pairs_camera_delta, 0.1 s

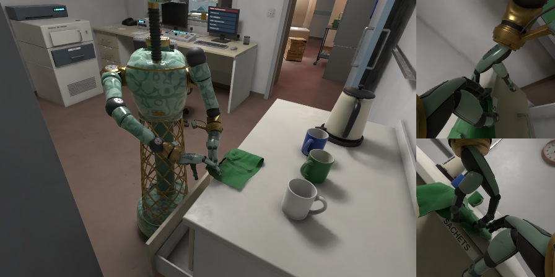R -3 128 827, 49 80 35, 82 -29 -49, 81, tips 13 -11 103, 18 89 104, 4 89 106. L 12 91 864, -3 97 24, -8 -25 97, 30, tips 13 -18 105, 18 -60 105, 3 -61 105. Camera 1440, 6 -83 -56

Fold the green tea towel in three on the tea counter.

R: position x=+2 y=+8 z=+6 rotation rx=+0.0 ry=+0.1 rz=+0.1 grip=-1 thumb thumb_x=+0 thumb_y=+0 thumb_z=+0 index index_x=+0 index_y=+0 index_z=+0 middle middle_x=+0 middle_y=+0 middle_z=+0 | L: position x=+0 y=+0 z=+0 thumb thumb_x=+0 thumb_y=+1 thumb_z=+0 index index_x=+0 index_y=+0 index_z=+0 middle middle_x=+0 middle_y=+0 middle_z=+0
